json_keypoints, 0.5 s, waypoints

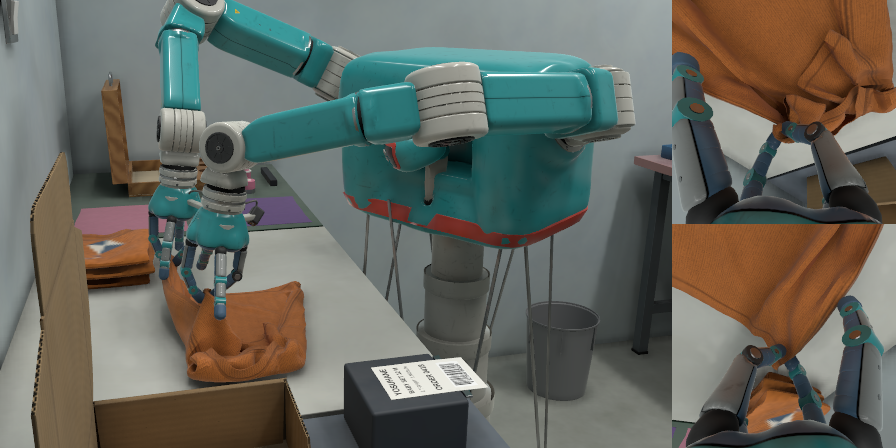R 488 -220 82, 11 -6 -99, 74 -66 13, 0, tips 0 -6 123, 75 0 122, 0 7 124, -75 0 122. L 550 -24 93, 17 -9 -98, -87 45 -19, 1, tips 0 5 122, 96 0 109, 0 -10 123, -96 0 109. Base. Camera 1097 796 484, -67 -69 -28, -72 70 0
{"right": {"points": [474.8, -212.0, 201.3, 480.7, -213.1, 81.0, 495.6, -226.3, 83.6], "thumb": [0.0, -6.1, 122.9], "index": [75.3, 0.0, 121.7], "middle": [0.0, 7.0, 124.5], "ring": [-75.0, 0.0, 121.8]}, "left": {"points": [530.1, -12.8, 210.7, 541.1, -19.0, 90.9, 559.7, -28.5, 95.0], "thumb": [0.0, 4.5, 121.9], "index": [95.5, 0.0, 108.9], "middle": [0.0, -10.2, 123.4], "ring": [-95.5, 0.0, 109.2]}, "base": [0.0, 0.0, 0.000]}

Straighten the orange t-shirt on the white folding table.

{"right": {"points": [443.2, -196.3, 186.1, 459.5, -203.7, 67.0, 474.8, -216.3, 71.6], "thumb": [0.0, 21.6, 100.7], "index": [75.4, 0.0, 121.6], "middle": [0.0, -31.1, 86.5], "ring": [-75.6, 0.0, 121.9]}, "left": {"points": [506.4, -2.8, 196.2, 522.5, -11.5, 77.2, 539.8, -20.3, 81.8], "thumb": [0.0, 0.7, 119.8], "index": [96.4, 0.0, 109.3], "middle": [0.0, -1.3, 119.1], "ring": [-96.9, 0.0, 107.8]}}
